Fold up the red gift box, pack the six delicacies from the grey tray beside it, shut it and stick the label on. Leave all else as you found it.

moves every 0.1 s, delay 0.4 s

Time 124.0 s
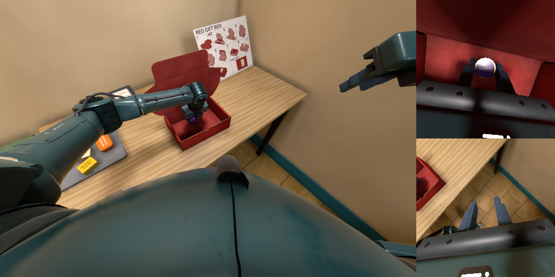C555 R581549319506588546600492503033e629534250 L477629370481594529584500554038e427565312 E507555

hold
L500492500
L500477500
L498461498
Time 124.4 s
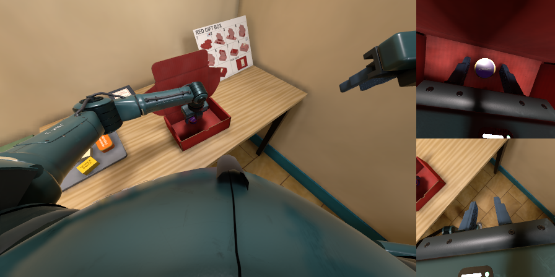C555 R581549319506588546600492503033e629534250 L477629370481594529584500554059e427565312 E507555

L495451495e487478505
L487453486e477478501
L473467472
L462483462
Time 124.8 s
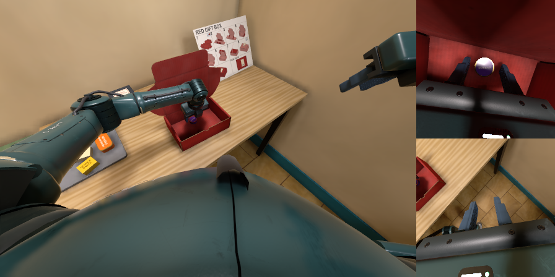C555 R581549319506588546600492503033e629534250 L477624370482594529584500554059e426563313 E507555

L459493458
L458497457
L458498456
L457499456e455491466
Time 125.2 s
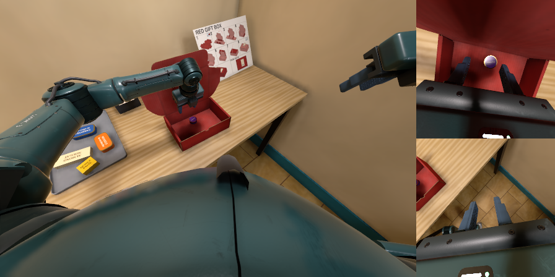C555 R581549319506588546600492503033e629534250 L471606363482594530584500554059e415555312 E507555

L457499456e456486462
L455498459
L452498464499499500500
L447499476499498500500
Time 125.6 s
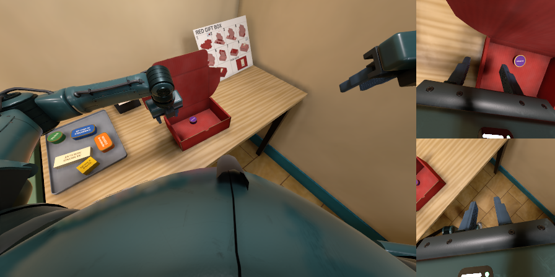C555 R581549319506588546600492503033e629534250 L453603345482594530584499554059e394554301 E507555

L442500491499496500500
L440500503499495500500
L440500509499495500500
L440500511499495500500
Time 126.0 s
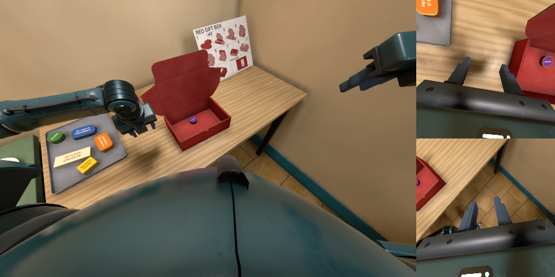C555 R581549319506588546600492503033e629534250 L434602328482594529584499554059e375548282 E507555

L440500511499495500500
L447500510499496500500
L459500508500497500500
L475500504500498501500
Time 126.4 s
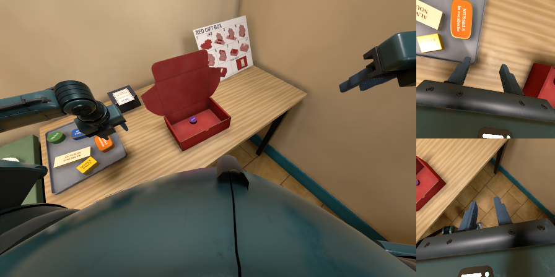C555 R581549319506588546600492503033e629534250 L409602327480594527580500560059e366539261 E507555

L489500501
L498500501500499500500
hold
hold
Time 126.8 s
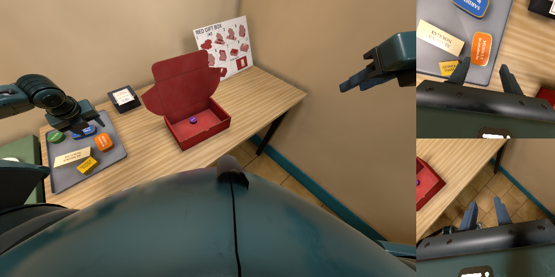C555 R581549319506588546600492503033e629534250 L386602332480595525577500564059e364534253 E507555

L497517503500499500510
L493535506
L491542507500499500500
L493540507
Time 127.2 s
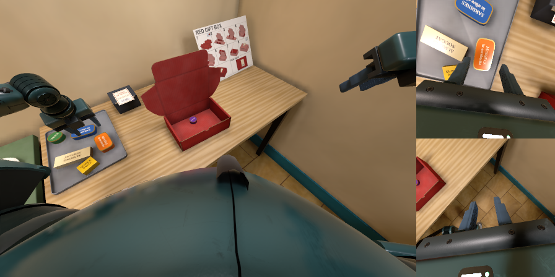C555 R581549319506588546600492503033e629534250 L384602332479595524576500565059e364534252 E507555

L496534504
L499529501
L500526499
L500523500
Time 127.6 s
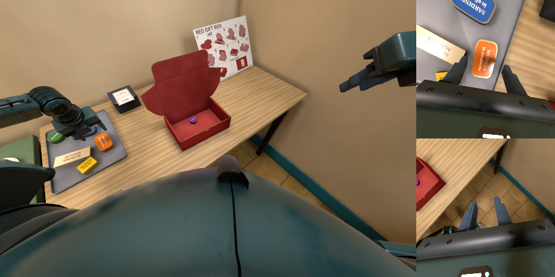C555 R581549319506588546600492503033e629534250 L381614334479595524575500566069e365537256 E507555

L500514500
hold
hold
hold
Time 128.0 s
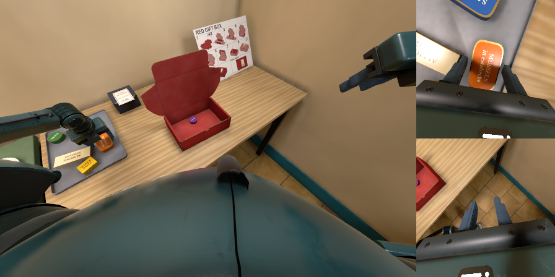C555 R581549319506588546600492503033e629534250 L380628335479595524575500567069e366542261 E507555

L500502499499500500479
hold
hold
hold
hold
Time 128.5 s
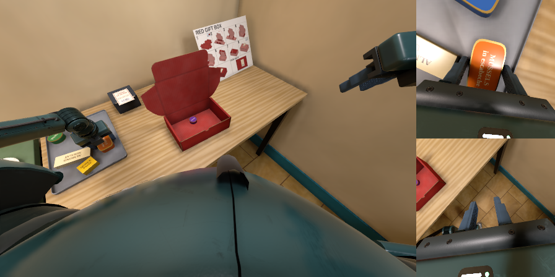C555 R581549319506588546600492503033e629534250 L380631336478594525575500567069e366543262 E507555

hold
L499494498
L499479499
L502459501
L506445500
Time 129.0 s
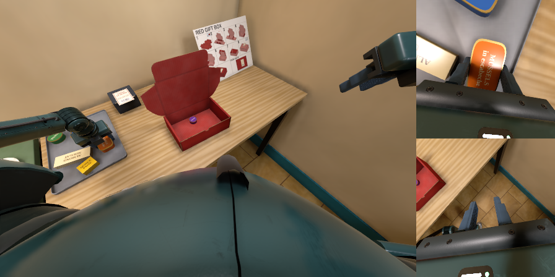C555 R581549319506588546600492503033e629534250 L380631336479595525575500567057e366543262 E507555

L517446496500501500500
L534456492500503500500
L549471489500504500500
L558486487500505500500
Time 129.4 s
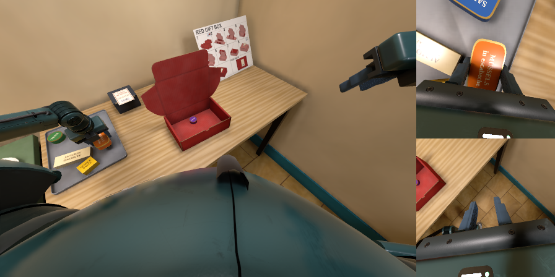C555 R581549319506588546600492503033e629534250 L381622335478595524575500567057e365540259 E507555

L561496486500506500500
L562500486500506500500e509513531
L562500490500505499500e515515539
L563500497500505499500e522520547
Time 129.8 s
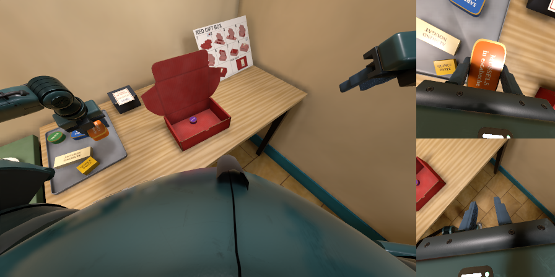C555 R581549319506588546600492503033e629534250 L394603332479595525577500564057e365537257 E507555

L562502506500504499500e531523553
L560502516e539522555
L557502524e546517553
L555502529
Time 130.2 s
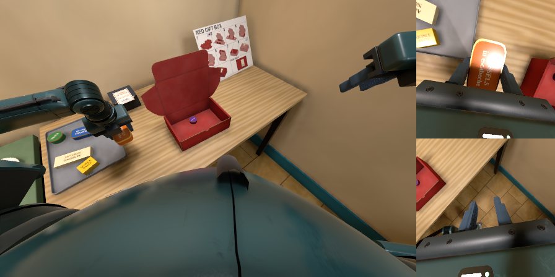C555 R581549319506588546600492503033e629534250 L420602327481594527582500557057e369543270 E507555

L553502533
L553502534
L553502534
L553502534
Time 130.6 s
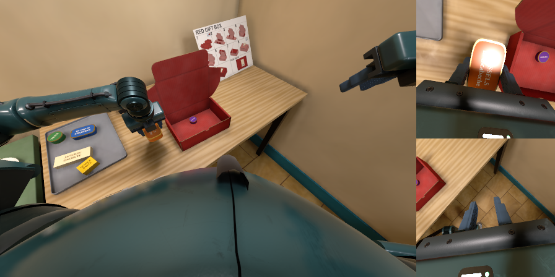C555 R581549319506588546600492503033e629534250 L446603332482595527584500554057e385552293 E507555

L552502534
L552502534e557496517
L546502531e552493512
L535502524
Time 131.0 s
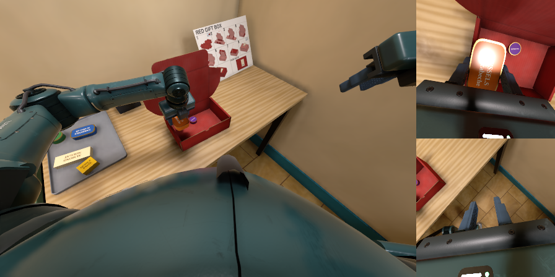C555 R581549319506588546600492503033e629534250 L469604347482595527584500554057e408556309 E507555

L522501515
L509500507
hold
hold
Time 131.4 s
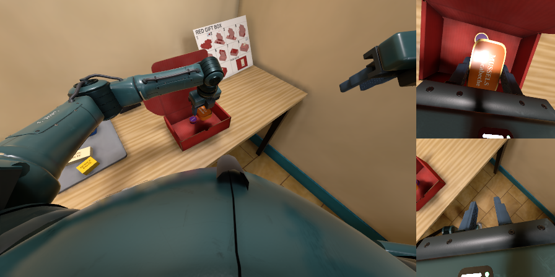C555 R581549319506588546600492503033e629534250 L491605361482595527584501554057e432555316 E507555

hold
hold
L500518500
L500536500
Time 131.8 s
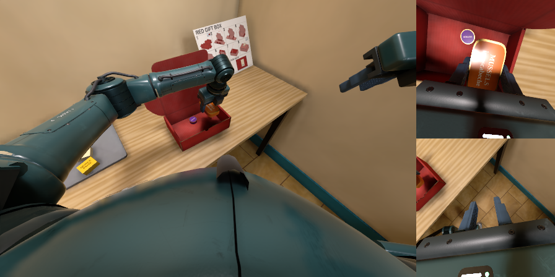C555 R581549319506588546600492503033e629534250 L497605365483594528584500554057e439555317 E507555

L501544500
L501540500500501500500
L501531499
L500521500
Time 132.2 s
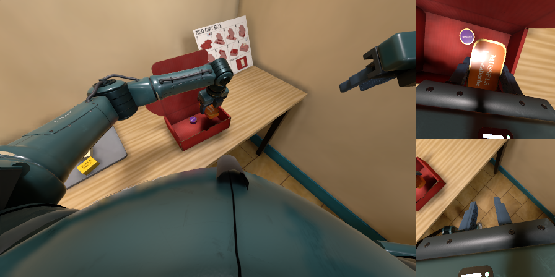C555 R581549319506588546600492503033e629534250 L497613365482595527584500554057e440558316 E507555

L500516500
L500515499e503503499
L500509500
L500502500
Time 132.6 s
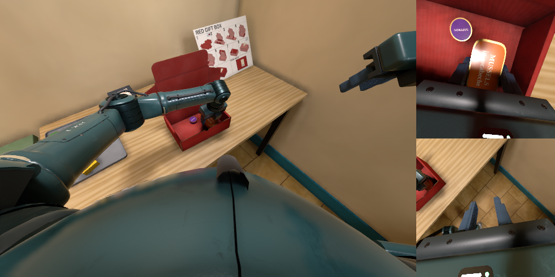C555 R581549319506588546600492503033e629534250 L497626365483595527584500554057e442564314 E507555

hold
hold
L500502500500500500521
hold
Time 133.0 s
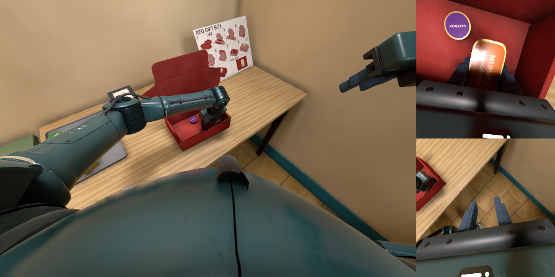C555 R581550319506588546600492503033e629534250 L497631365483595528584500554057e443566313 E507555

hold
hold
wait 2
L498493500
L498478500
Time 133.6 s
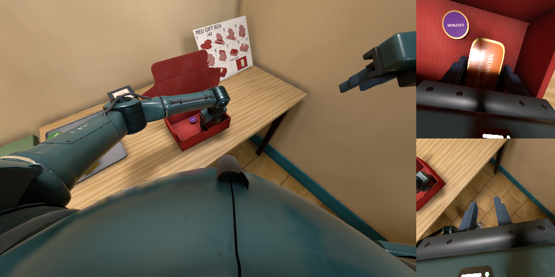C555 R581550319506588546600492503033e629534250 L498631365483595528585500553077e443566313 E507555

L499459500
L497447498
L485449491e477477507
L468463480
